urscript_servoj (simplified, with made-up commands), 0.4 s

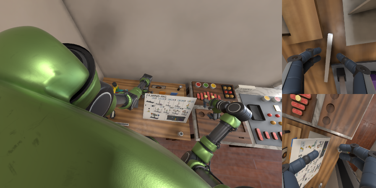R joints 6 5 113 31 -93 126, 524 -219 320, 5 -6 -100, -58 -81 2, 46, tips 0 -32 129, 12 31 131, -12 31 131. L joints 9 18 50 3 -101 4, 486 280 48, 11 2 -99, -97 -23 -11, 39, tips 0 28 145, 12 -28 146, -12 -28 146. Torso joints 825. Base. Camera 84 36 1029, 35 25 -90, 58 -81 0
right: servoj([0.1074, 0.0890, 1.9733, 0.5452, -1.6177, 2.2054])
right: rq_move(162)
right: set_thumb([0.000, -0.032, 0.129])
right: set_index([0.012, 0.031, 0.131])
right: set_middle([-0.012, 0.031, 0.131])
left: servoj([0.1553, 0.3108, 0.8744, 0.0464, -1.7694, 0.0712])
left: rq_move(177)
left: set_thumb([0.000, 0.028, 0.145])
left: set_index([0.012, -0.028, 0.146])
left: set_middle([-0.012, -0.028, 0.146])
set_torso([0.825])
set_base([0.000, 0.000, 0.0000])

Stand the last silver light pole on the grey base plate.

right: servoj([0.1077, 0.0879, 1.9751, 0.5454, -1.6182, 2.2054])
right: set_thumb([0.000, -0.033, 0.129])
right: set_index([0.012, 0.031, 0.130])
right: set_middle([-0.012, 0.030, 0.130])
left: servoj([0.1549, 0.3972, 0.6408, 0.0479, -1.6198, 0.0652])
left: rq_move(201)
left: set_thumb([0.000, 0.020, 0.145])
left: set_index([0.012, -0.022, 0.146])
left: set_middle([-0.012, -0.022, 0.146])
set_base([0.000, 0.000, -0.0001])
